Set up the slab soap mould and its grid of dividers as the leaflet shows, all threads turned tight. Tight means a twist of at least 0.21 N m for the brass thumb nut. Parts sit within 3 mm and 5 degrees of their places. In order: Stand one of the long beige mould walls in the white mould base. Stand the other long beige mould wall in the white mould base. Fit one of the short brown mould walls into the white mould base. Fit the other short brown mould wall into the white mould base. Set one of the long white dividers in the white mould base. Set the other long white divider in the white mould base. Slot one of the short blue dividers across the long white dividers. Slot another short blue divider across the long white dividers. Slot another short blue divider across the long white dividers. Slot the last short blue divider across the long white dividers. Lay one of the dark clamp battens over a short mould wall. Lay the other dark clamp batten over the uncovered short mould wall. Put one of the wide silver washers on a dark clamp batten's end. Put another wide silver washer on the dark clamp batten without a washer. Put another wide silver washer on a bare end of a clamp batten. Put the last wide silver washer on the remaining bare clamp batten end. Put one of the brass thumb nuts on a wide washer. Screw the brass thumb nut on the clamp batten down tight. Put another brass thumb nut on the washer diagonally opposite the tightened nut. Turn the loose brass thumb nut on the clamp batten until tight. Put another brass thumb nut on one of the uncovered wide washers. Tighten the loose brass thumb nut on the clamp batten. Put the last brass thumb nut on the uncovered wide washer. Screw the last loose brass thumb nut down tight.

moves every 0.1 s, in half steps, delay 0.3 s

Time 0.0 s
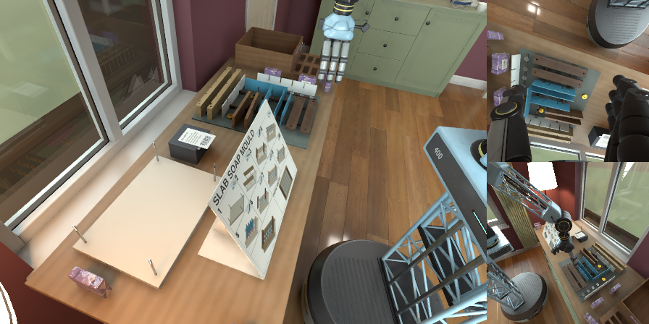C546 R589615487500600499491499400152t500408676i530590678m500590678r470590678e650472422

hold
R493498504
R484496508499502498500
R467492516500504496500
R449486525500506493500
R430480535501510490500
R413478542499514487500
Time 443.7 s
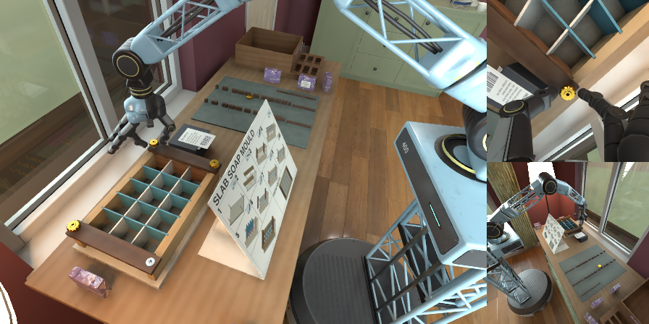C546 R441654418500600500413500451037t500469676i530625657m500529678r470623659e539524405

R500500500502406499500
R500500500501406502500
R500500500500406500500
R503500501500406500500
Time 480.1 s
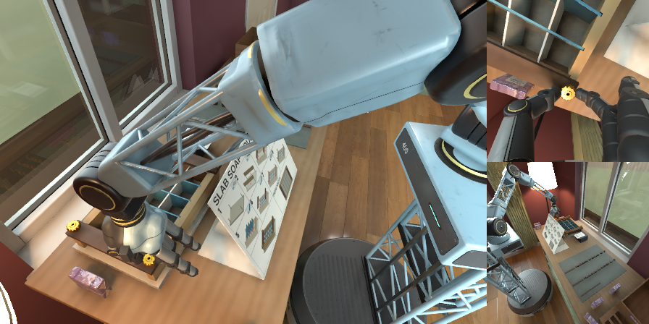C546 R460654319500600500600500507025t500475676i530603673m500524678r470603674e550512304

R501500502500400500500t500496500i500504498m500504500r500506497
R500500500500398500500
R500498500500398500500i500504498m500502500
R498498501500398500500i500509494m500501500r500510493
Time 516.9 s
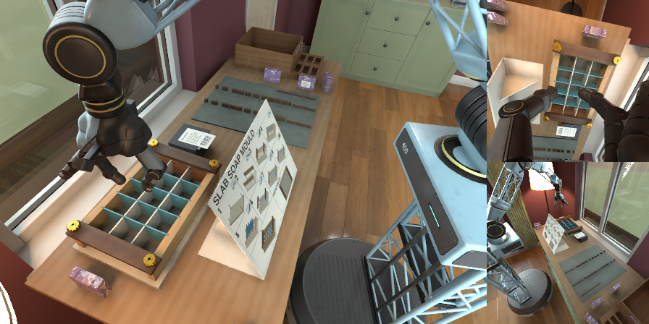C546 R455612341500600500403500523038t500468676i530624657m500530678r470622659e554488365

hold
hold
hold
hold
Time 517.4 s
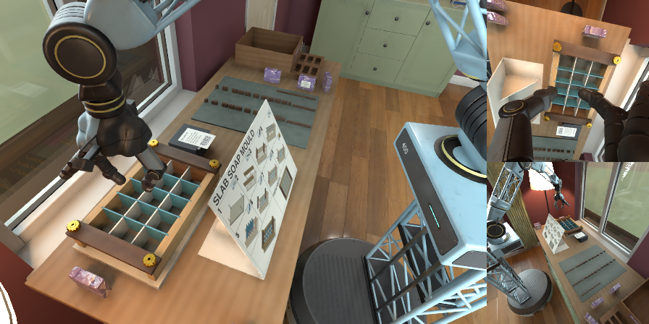C546 R455612341500600500403500523038t500468676i530624657m500530678r470622659e554488365

done
